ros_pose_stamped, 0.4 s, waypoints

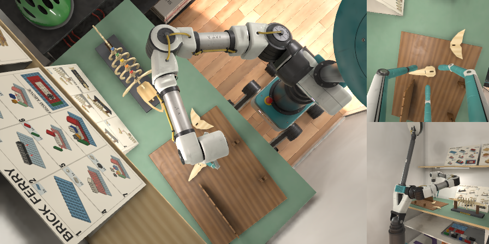R 561 -93 118, 12 -2 -99, -90 41 -12, 66, tips 0 -39 199, 34 20 200, -34 19 199. Base. Camera 624 -102 1468, -8 -9 -99, -73 68 0
pose: {position: {x: 0.5605, y: -0.0925, z: 0.1178}, orientation: {x: -0.541, y: 0.839, z: -0.042, w: 0.045}}
gripper: {position: 0.0659}
thumb: {thumb_x: 0.0000, thumb_y: -0.0393, thumb_z: 0.1994}
index: {index_x: 0.0342, index_y: 0.0197, index_z: 0.1998}
middle: {middle_x: -0.0342, middle_y: 0.0194, middle_z: 0.1994}
base: {forward: 0.0000, left: 0.0000, turn_left: 0.000}

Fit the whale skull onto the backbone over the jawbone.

pose: {position: {x: 0.5593, y: -0.0705, z: 0.0573}, orientation: {x: -0.551, y: 0.834, z: 0.003, w: -0.002}}
gripper: {position: 0.0661}
thumb: {thumb_x: 0.0000, thumb_y: -0.0386, thumb_z: 0.1989}
index: {index_x: 0.0342, index_y: 0.0198, index_z: 0.1998}
middle: {middle_x: -0.0337, middle_y: 0.0196, middle_z: 0.1995}
